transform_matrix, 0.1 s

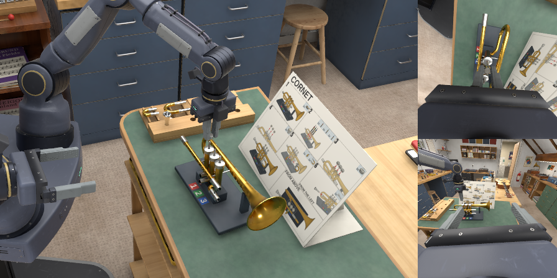R 292 -264 398, 86 48 -15, 50 -86 13, 110. L 533 108 207, 0 0 -100, 80 60 0, 16. Base. Camera 541 -982 1130, -1 76 -65, 99 7 7
right matrix: 0.063 0.502 0.863 0.292 0.186 -0.855 0.484 -0.264 0.981 0.130 -0.147 0.398; gripper: 0.110
left matrix: -0.603 0.797 -0.001 0.533 0.797 0.603 0.000 0.108 0.001 -0.001 -1.000 0.207; gripper: 0.016
base: 0.000 0.000 0.000

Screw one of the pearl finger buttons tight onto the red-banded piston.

right matrix: 0.062 0.502 0.863 0.292 0.186 -0.855 0.484 -0.264 0.981 0.131 -0.146 0.398
left matrix: -0.603 0.797 -0.001 0.531 0.797 0.603 0.000 0.108 0.001 -0.001 -1.000 0.203; gripper: 0.008
